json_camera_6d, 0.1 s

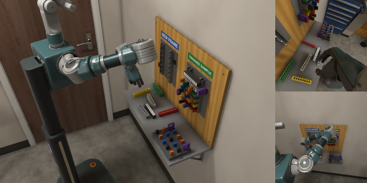R 11 -62 1488, 23 45 86, 33 80 -50, 28, tips 15 25 125, 23 68 125, 6 69 125, -10 40 66, -21 39 60. Base. Camera 1974, -3 -79 -62
{"arm": {"position": [0.011, -0.062, 1.488], "rotation": [0.916, -0.401, -0.032, 0.332, 0.798, -0.503], "gripper": 0.028, "thumb": [0.015, 0.025, 0.125], "index": [0.023, 0.068, 0.125], "middle": [0.006, 0.069, 0.125], "ring": [-0.010, 0.040, 0.066], "little": [-0.021, 0.039, 0.060]}, "base": [0.000, 0.000, 0.000]}

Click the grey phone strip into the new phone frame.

{"arm": {"position": [0.014, -0.039, 1.494], "rotation": [0.944, -0.294, -0.149, 0.173, 0.827, -0.535], "gripper": 0.029, "thumb": [0.015, 0.025, 0.124], "index": [0.023, 0.069, 0.125], "middle": [0.006, 0.069, 0.125], "ring": [-0.010, 0.040, 0.066], "little": [-0.021, 0.039, 0.060]}, "base": [0.000, 0.000, 0.000]}
